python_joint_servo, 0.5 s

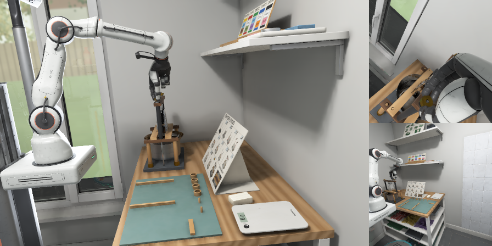R joints -16 11 93 10 93 -123, 502 267 392, -2 -1 -100, -22 98 0, 20, tips 21 43 177, 34 84 178, 9 84 178, -14 61 79, -31 59 72. Torso joints 586. Base. Camera 589 -1141 554, 3 98 -21, 100 -5 -8
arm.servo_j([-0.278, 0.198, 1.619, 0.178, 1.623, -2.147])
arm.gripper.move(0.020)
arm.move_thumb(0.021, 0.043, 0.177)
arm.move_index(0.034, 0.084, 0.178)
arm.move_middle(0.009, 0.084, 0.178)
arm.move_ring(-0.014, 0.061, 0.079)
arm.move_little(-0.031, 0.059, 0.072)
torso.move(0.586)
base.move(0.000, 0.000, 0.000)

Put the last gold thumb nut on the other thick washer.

arm.servo_j([-0.278, 0.199, 1.623, 0.181, 1.619, -2.147])
arm.gripper.move(0.025)
arm.move_thumb(0.021, 0.040, 0.178)
arm.move_index(0.034, 0.086, 0.178)
arm.move_middle(0.009, 0.086, 0.178)
arm.move_little(-0.030, 0.059, 0.072)
